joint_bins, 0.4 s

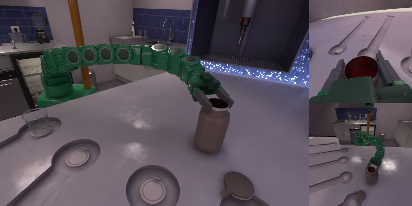R joints -41 24 -20 3 -64 21 83, 590 835 1130, 93 30 -21, 30 -95 0, 68. Camera 1024 631 1370, -87 1 -49, -1 100 4

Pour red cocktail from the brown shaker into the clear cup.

121 127 133 126 133 129 115 156
